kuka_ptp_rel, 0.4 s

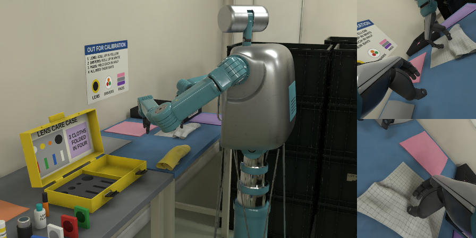R joints 65 41 -80 105 48 -78 65, 459 -171 847, -33 0 -94, 94 -1 -33, 32, tips 15 24 124, 21 70 125, 4 70 125. L joints 54 32 -63 92 64 -41 -11, 530 39 887, 13 -22 -97, -51 82 -26, 40, tips 15 -19 124, 21 -74 125, 4 -74 125. Torso joints 325. Base. Camera -378 1782 1462, 38 -89 -26, -92 -39 1

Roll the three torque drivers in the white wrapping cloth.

R: PTP_REL {A1 -0.04, A2 -0.21, A3 0.19, A4 -0.88, A5 -0.90, A6 0.98, A7 -0.28}
R: GRIP(35.7)
R: SET_thumb({thumb_x -0.3, thumb_y -2.1, thumb_z 0.0})
R: SET_index({index_x 0.0, index_y 1.3, index_z -0.1})
